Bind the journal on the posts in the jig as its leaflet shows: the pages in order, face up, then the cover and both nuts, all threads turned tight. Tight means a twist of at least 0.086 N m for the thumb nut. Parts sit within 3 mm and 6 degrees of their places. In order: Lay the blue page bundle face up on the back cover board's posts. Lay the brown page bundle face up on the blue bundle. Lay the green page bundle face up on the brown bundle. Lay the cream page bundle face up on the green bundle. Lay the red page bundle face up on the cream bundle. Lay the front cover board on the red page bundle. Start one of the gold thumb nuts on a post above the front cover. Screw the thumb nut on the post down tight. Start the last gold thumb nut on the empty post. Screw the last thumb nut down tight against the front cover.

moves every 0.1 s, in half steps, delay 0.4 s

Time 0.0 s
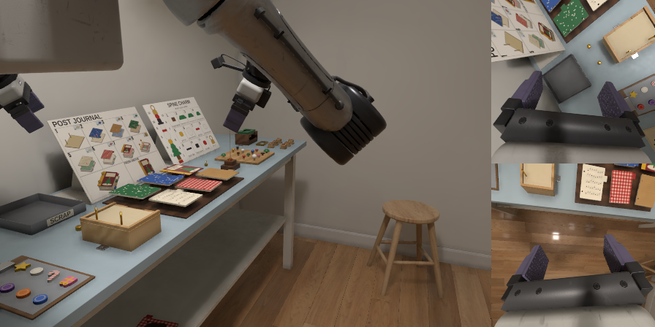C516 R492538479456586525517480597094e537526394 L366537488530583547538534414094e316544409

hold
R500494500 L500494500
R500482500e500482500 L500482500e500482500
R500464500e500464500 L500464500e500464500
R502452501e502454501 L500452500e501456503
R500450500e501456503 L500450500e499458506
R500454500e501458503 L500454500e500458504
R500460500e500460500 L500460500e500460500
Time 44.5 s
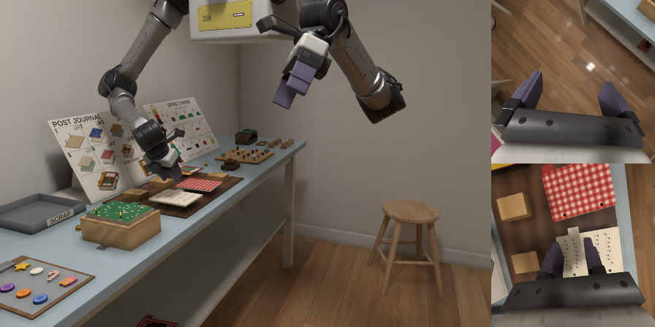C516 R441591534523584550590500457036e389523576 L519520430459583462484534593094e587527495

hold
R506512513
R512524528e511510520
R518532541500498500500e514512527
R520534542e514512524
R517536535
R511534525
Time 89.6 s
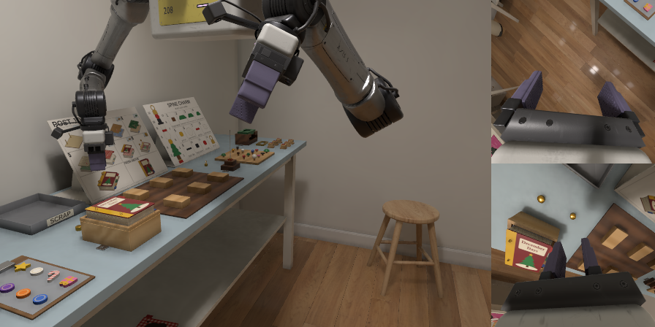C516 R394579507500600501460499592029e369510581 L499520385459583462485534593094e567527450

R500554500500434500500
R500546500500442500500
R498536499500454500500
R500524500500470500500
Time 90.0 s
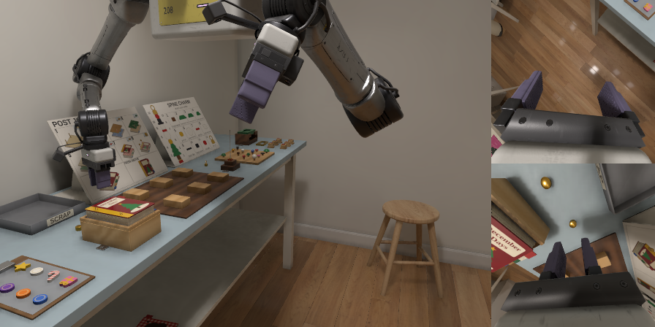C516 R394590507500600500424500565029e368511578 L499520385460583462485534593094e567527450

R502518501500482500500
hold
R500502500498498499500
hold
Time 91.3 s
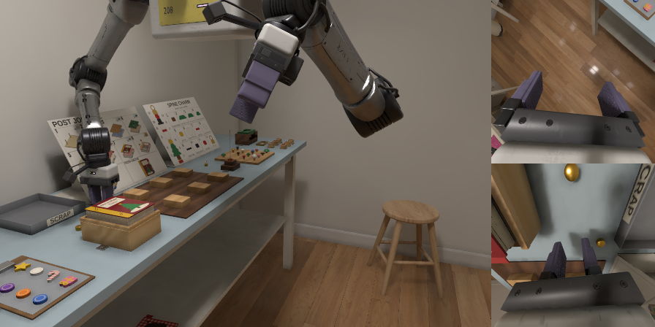C516 R394601507500600500403500524029e367513572 L499520385459583462485534593094e567527450

R478502522500576500500e520498533
R478506522500574500500
R480508523500572500500
R481510517500564500500
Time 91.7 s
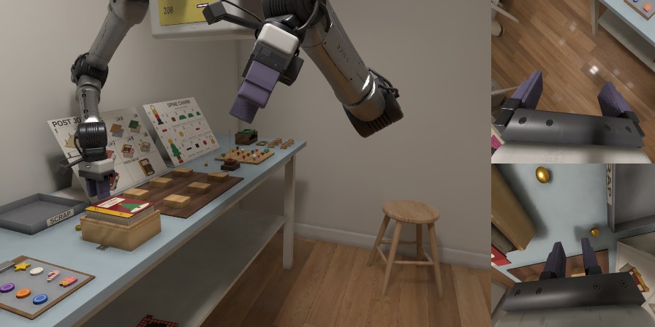C516 R390598510500600500417500555029e367511577 L499520385459583462485534593094e567527450

R486512513500554500500
R493512508502538501500
R497510505502522501500
R497506501500510500500
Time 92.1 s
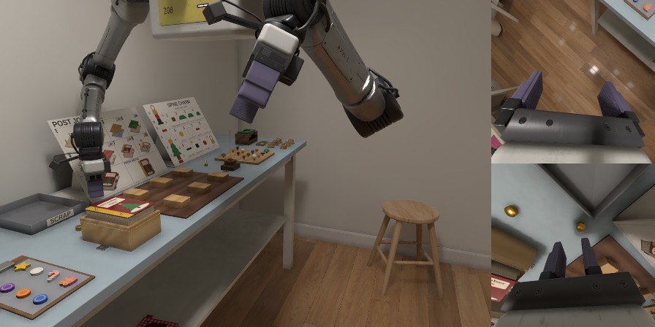C516 R386599515500600500459500591029e371510584 L499520385459583462485534593094e567527450

hold
hold
hold
hold
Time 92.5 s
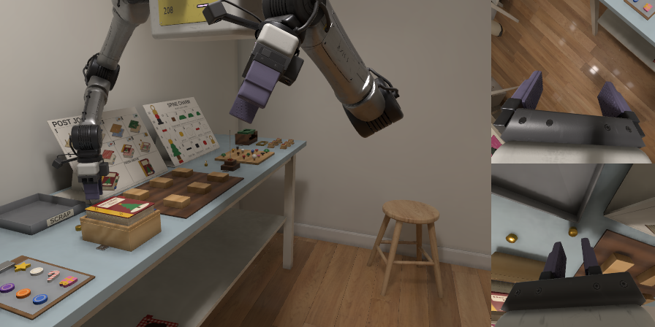C516 R384601517500600500490500599029e374511586 L499520385459583462485534593094e567527450

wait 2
R500518500
R499536502
R502542501
R500540500
R500530500
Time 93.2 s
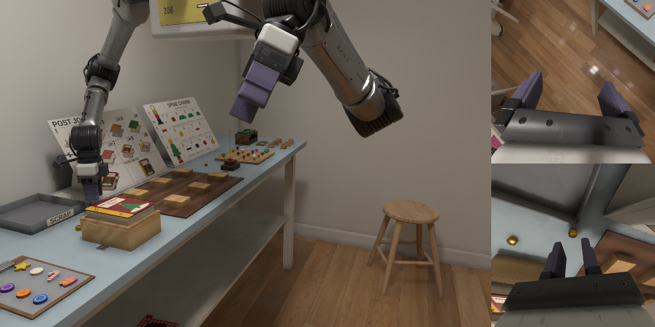C516 R384601517500600500490500599029e374511586 L499520385459583462485534593094e567527450

R500520500
R500510500499498502500
hold
R500500500500500500500
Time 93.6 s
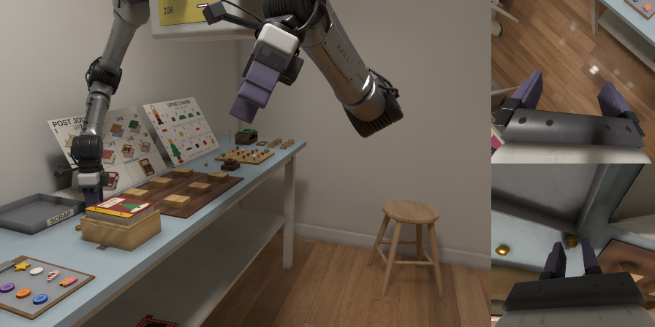C516 R383611517500600500490500599029e377516582 L499520385459583462485534593094e567527450

R500500500
hold
hold
R500500500500500500471
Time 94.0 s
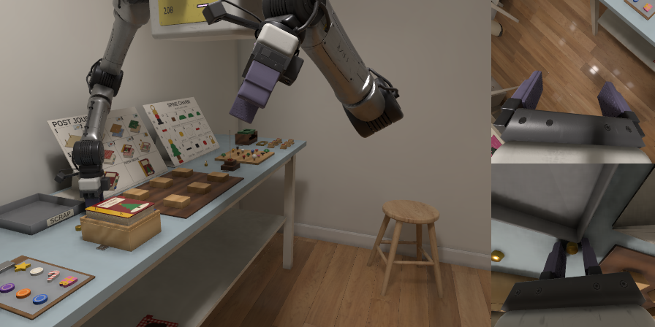C516 R384612518500600500489500599029e378516582 L499520385459583462485534593094e567527450

hold
hold
hold
hold
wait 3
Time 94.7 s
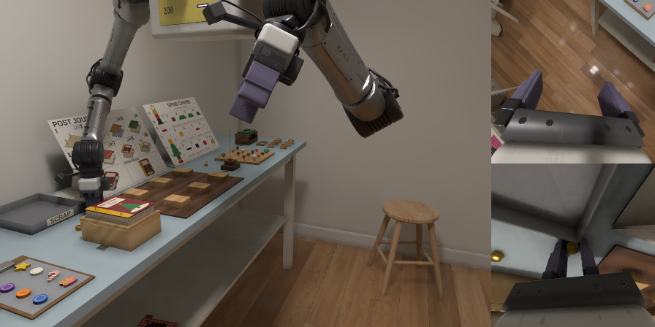C516 R383612518500600500489500599018e378516582 L499520385459583462485534593094e567527450

R502478497
R505456487500496500500
R513440470500476500500e482488499
R521434452500454500500e478494482
R528440440500440500500
